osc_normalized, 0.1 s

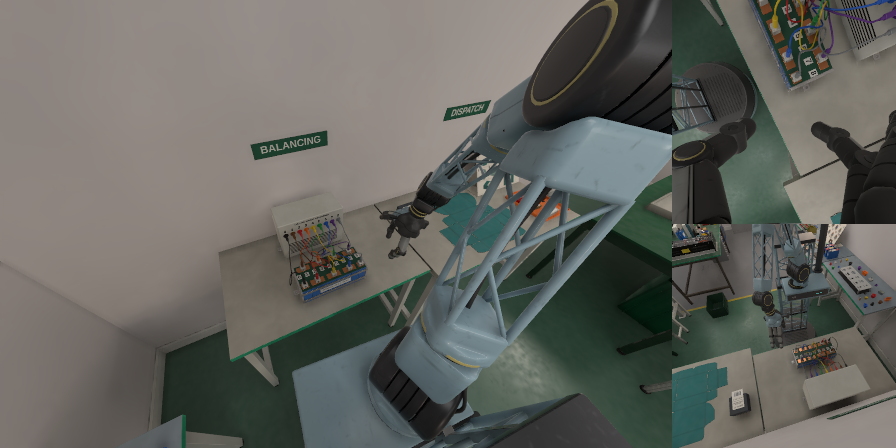R 471 -205 295, 14 26 -95, 93 -37 4, 71, tips 0 -48 175, 30 125 157, 0 46 176, -30 123 159. Camera 17 176 954, 67 -23 -71, -33 -94 0

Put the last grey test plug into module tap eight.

[-0.004, -0.013, 0.007, -0.002, -0.004, -0.001, 0.08, 0.000, 0.000, 0.000, 0.000, 0.000, 0.000, 0.000, 0.000, 0.000, 0.000, 0.000, 0.000]
